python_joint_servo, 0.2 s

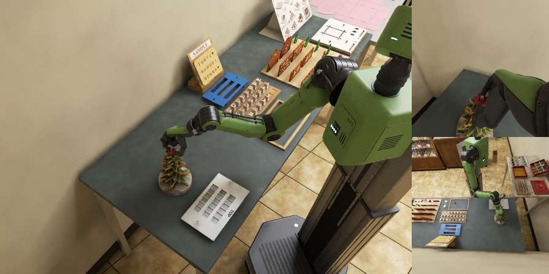R joints 17 15 106 -82 60, 588 -263 197, 33 28 -90, 64 -77 0, 13, tips 17 26 106, 18 64 108, 6 44 69, -10 42 60. Torso joints 851. Base. Camera 654 496 1159, -17 -63 -76, -97 25 1
arm.servo_j([0.293, 0.266, 1.858, -1.435, 1.043])
arm.gripper.move(0.013)
arm.move_thumb(0.017, 0.026, 0.106)
arm.move_index(0.018, 0.064, 0.108)
arm.move_middle(0.006, 0.044, 0.069)
arm.move_ring(-0.010, 0.042, 0.060)
torso.move(0.851)
base.move(0.000, 0.000, 0.000)

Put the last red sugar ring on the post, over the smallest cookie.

arm.servo_j([0.294, 0.266, 1.859, -1.437, 1.043])
arm.gripper.move(0.014)
arm.move_thumb(0.017, 0.024, 0.106)
arm.move_index(0.018, 0.066, 0.108)
base.move(0.000, 0.000, 0.001)
